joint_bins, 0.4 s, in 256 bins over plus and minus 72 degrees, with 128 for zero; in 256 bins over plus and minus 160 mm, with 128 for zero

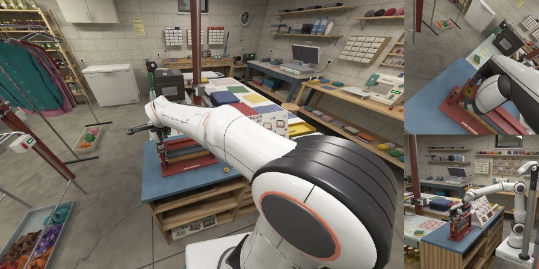R joints -29 -2 108 -22 44 6, 556 276 205, 1 0 -100, 95 32 1, 23, tips 21 36 177, 22 97 178, 9 62 106, -14 57 93, -31 55 84. Torso joints 457. Base. Camera 26 144 676, 78 -13 -62, -16 -99 0

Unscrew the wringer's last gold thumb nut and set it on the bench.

128 128 128 128 128 128 42 129 128 128 128 128 128 128 128 128 128 128 128 128 128 128 128 128 128 128
